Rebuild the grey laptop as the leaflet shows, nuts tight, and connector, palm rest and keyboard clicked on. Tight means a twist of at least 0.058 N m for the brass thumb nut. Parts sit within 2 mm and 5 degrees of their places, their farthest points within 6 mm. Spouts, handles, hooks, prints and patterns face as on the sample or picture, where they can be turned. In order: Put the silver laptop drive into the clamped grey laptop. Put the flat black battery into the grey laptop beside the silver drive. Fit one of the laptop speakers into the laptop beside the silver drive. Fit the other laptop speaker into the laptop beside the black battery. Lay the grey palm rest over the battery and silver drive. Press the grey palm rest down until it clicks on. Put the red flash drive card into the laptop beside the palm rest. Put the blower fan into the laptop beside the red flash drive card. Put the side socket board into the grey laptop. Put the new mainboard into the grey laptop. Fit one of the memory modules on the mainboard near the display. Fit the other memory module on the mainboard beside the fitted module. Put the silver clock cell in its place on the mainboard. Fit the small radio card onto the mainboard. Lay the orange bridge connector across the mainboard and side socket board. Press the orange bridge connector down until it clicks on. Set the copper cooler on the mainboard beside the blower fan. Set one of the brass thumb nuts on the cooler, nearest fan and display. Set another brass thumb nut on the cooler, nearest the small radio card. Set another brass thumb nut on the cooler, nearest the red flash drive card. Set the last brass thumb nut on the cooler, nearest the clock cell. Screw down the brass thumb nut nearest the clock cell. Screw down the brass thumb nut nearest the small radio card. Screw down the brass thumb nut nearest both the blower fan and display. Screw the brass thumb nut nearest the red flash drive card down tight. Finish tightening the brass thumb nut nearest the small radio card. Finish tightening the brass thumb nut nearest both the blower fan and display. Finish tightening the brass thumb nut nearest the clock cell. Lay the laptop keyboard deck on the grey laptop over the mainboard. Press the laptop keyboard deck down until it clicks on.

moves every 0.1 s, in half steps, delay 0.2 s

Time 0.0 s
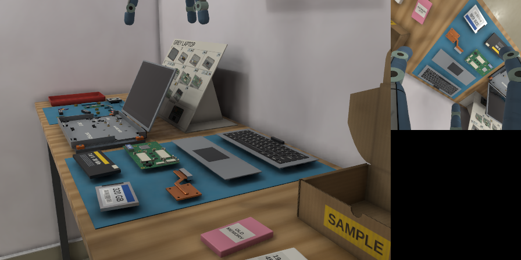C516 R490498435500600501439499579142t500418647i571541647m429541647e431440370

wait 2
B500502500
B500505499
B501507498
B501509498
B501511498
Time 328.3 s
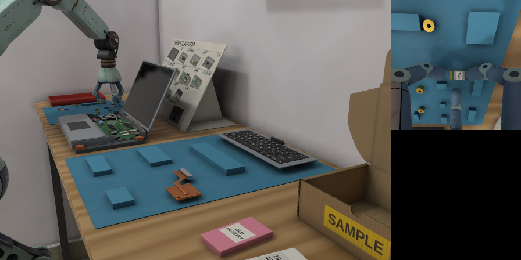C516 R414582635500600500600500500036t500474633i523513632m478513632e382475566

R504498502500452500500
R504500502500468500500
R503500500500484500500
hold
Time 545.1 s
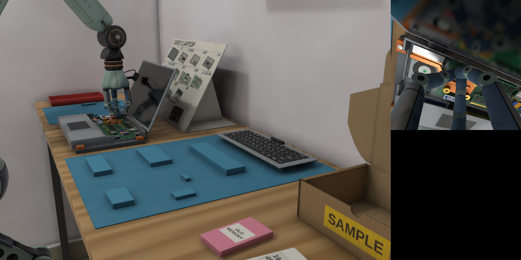C516 R434575564500600501533501405001t500493643i509499644m502510644e383451528

R499500499t500504498i489498494m504490494
R499490499497494500500t500497502i499503500m494496500
R500492500497456500500t500492503i506507502m486501503
R500498500500416500500i506507502m486502503
R501502501501398501500t500494502i504506502m490501503
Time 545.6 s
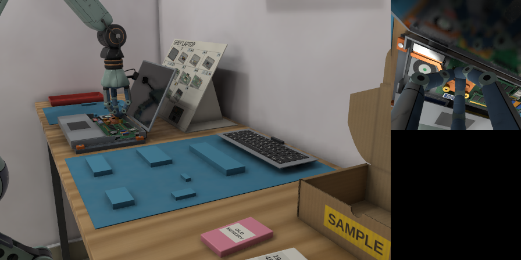C516 R434574563500600500546499411004t500489645i510502645m496507644e382450528

R501500501500396503500
R501500501499394501500t500499500
R501500501500394500500
R499502501501392501500
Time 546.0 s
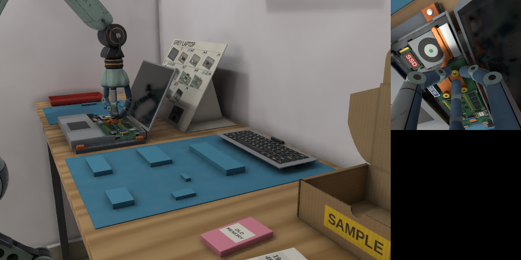C516 R434574564500600499595500469016t500483647i514507647m486509647e382451528

R499502501501394501500
R501504501501394501500
R501504501500402500500
R500502500500438500500
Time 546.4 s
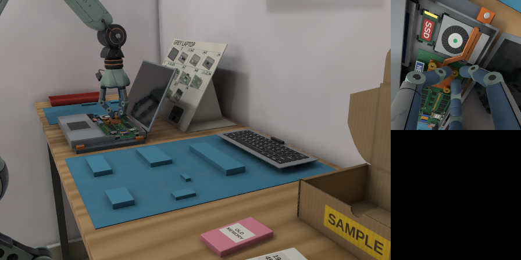C516 R434575564500600500588500547016t500484646i514508647m486508647e382451528

hold
hold
hold
R500502500t500505500i495498500m505497499
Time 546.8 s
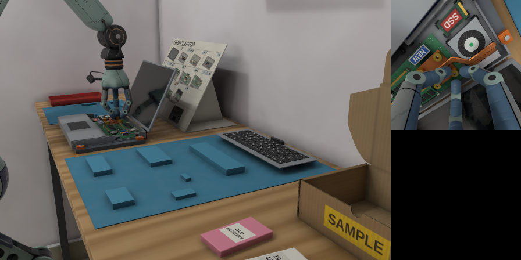C516 R434575564500600500572500569016t500484646i514508647m486508647e382451529

hold
R500502500t500505500i495497500m505497500
R500504500t500499500i495497500m504497500
Ri499499499m504497500
Rt500506497i495497496m504497497
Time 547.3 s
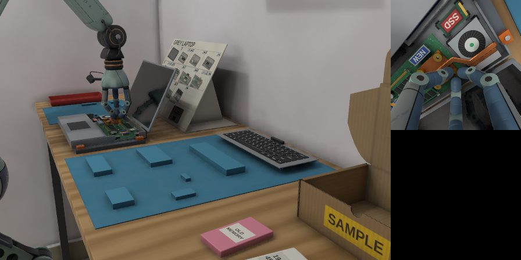C516 R434575564500600500572500569008t500486647i509506648m491505647e383451529

Rt500509496i493495495m506496495
Rm505497496
R500510500t500505498i494496497m505497497
R500514500499506501500t500504499i493496497m505497497
R500516500499544501500i492496496m507496496
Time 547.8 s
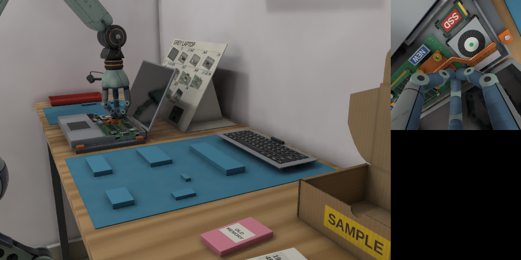C516 R434575564500600500572500569001t500491645i507504645m493504645e383451529

R500516500500584500500t500505498i491495495
R499516499499602499500t500506497i490495494m508495495
R499516499499610499500t500507497i488495494m509493494
R500516500500610500500i486495493m509492494
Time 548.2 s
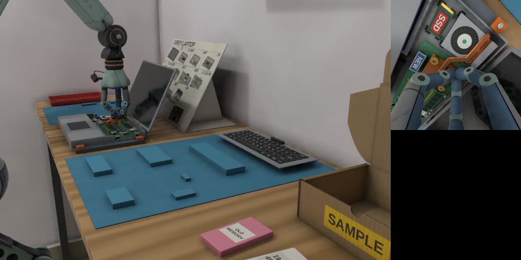C516 R434575564500600500594500534001t500491645i508502645m495505645e383451529

R500516500500608500500t500508496i485496492m509490493
R500516500499606499500t500509496i484496491m510488492
R499516501499608499500i482496491
R500516500499606499500t500510495i482496490m510486491
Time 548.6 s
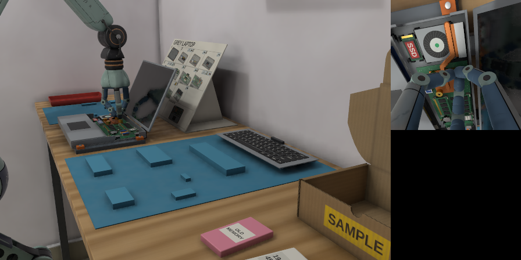C516 R434575563500600500590500455002t500492644i510499645m498509644e383451529

R500516500499602499500t500510495i481495489m510484490
R500514500499566499500t500511495i480495489m510484490
Rt500511495i479495488m509483490
R500514497499506501500
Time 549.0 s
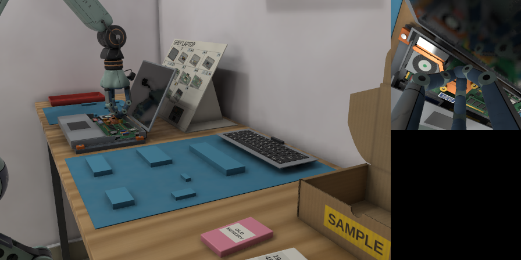C516 R434575564500600500537500407002t500493643i510498645m501511643e383451529

hold
hold
R500502497t500510495i479495488m509485490
R500490497499494501500t500505497i485498492m505488493
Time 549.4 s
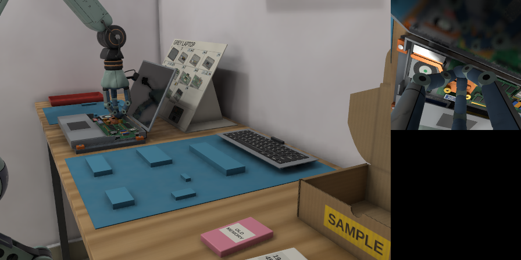C516 R434575564500600500533500405002t500494643i510498645m502511643e383451528

R501484499500454500500t500497500i496504498m494494499
R499484499500412500500t500492502i505507501m486502504
R497492494500392500500t500492503i506507502m486502505
R496498487500390500500t500494502i505506502m490501503
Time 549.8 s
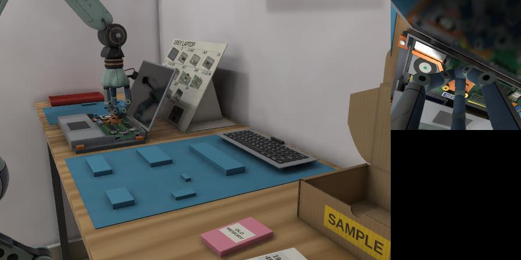C516 R434573563500600500554500416001t500491644i510500645m499507643e381450528

R495500483500388503500i502504501
R495500483500390503500
R495500483501388501500m499500500
R494500484500390500500
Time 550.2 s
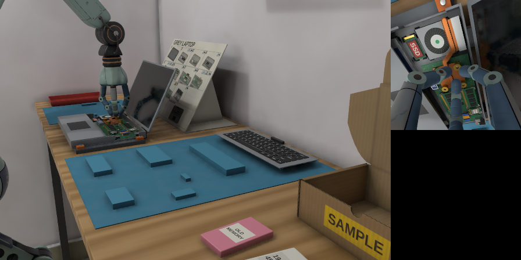C516 R433572561500600500599500484016t500484647i514508646m487508646e380449526

R494500484500388500500
R494500481501388501500
R494500481500388503500
R492500483499388501500
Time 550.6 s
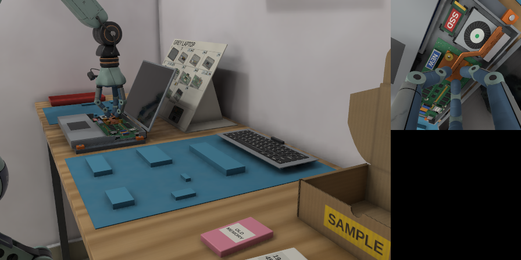C516 R432572557500600500578500563016t500484646i514508647m486508646e378448524

R492500483500390500500
R492500483501390501500
R494500481501390501500
R492500483500390500500
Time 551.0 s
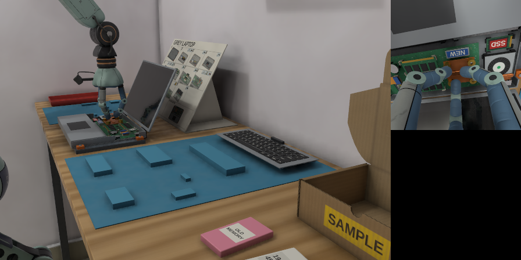C516 R430572553500600500505500600016t500484646i514508647m486508646e377447522

R495502488499388501500
R499504496499388501500
R500508500501388501500
R500508500501390501500
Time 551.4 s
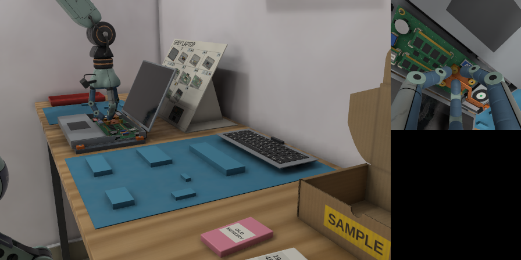C516 R429572550500600499429500570016t500484646i514508647m486508646e376446522

R499508499500388500500
R499508499500396500500
R500506500500436500500
R501504499500476500500
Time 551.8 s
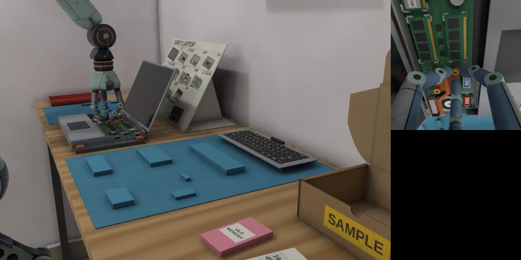C516 R429574550500600500400500495016t500484646i514508647m486508646e377447522

hold
hold
Rt500505500i496497500m504498500
R499502501
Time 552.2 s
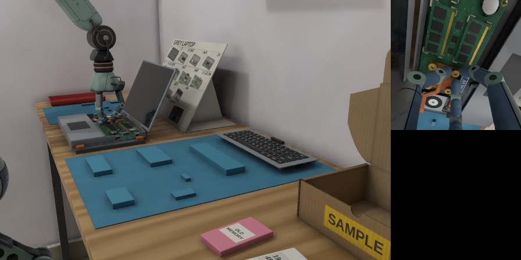C516 R429575549500600499403500476016t500484646i514508647m486508646e378447522

Rt500505500i496497500m504498500
Rt500499500i499500500m504498500
R500504500m504498500
Rm504497500
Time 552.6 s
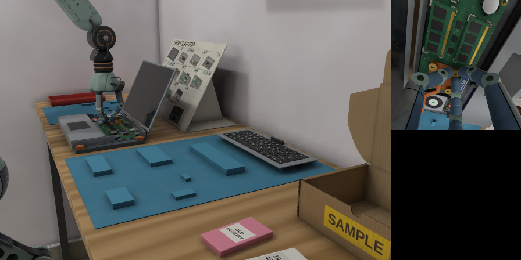C516 R429575550500600499403500476009t500487647i511507647m490506647e378447522

R500502500501500501500t500506498i494496497m504498497
Rt500508497i491495496m506496496
R500506500
R500510500500508500500i493495496
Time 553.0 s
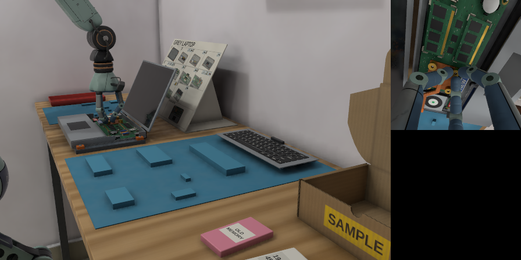C516 R429575550500600500403500476007t500487647i510506647m492505646e378447522

R500510500500550500500
R499510501497594500500
R499510501497612500500
R499510501500616500500
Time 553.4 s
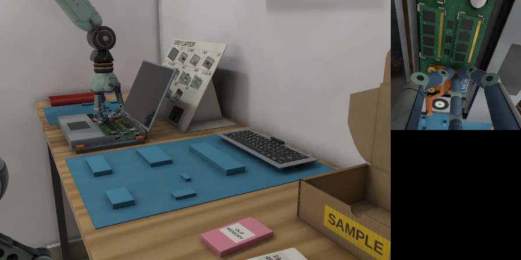C516 R429575550500600500401500512006t500487647i510506646m492505646e378447522

R499508501500618500500
R499510501500620500500i490500496
R499510501500620500500
R499508501500620500500i493499498
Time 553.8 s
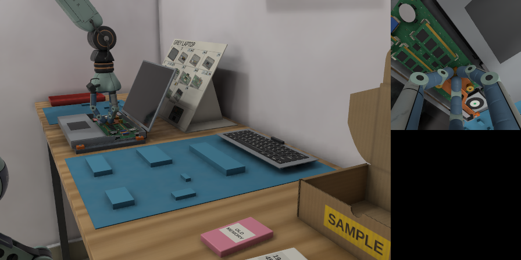C516 R429575550500600500446500584007t500487647i511504646m493505646e378447523

R499508501499620501500
R499510501499620501500
R499510501500618500500
R500508500499620499500t500508497i495499498m506495497
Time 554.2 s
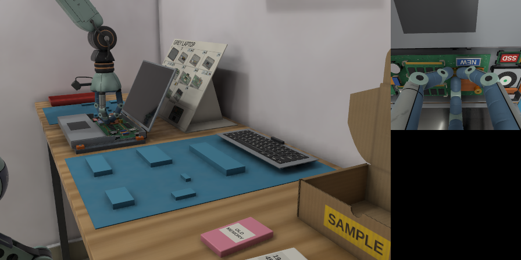C516 R429575550500600500531501595007t500486647i509504646m491505646e378447523

R500508500499618499500
R499510501500618500500
R500510503500620500500
R498508507501620499500t500506497i491495496m505497497
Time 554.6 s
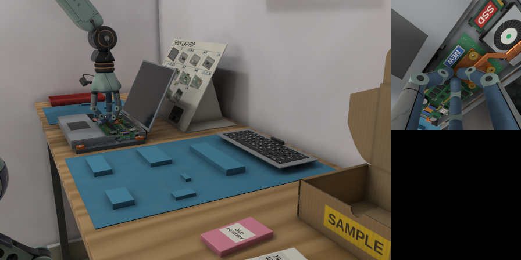C516 R430575549500600499594500535007t500487647i512507647m493504646e378447522

R497508511500622497500
R500510506499620499500
R500510503500618500500t500503499i496494497m508498496
R500510503501618499500t500503499i494494496m506499497
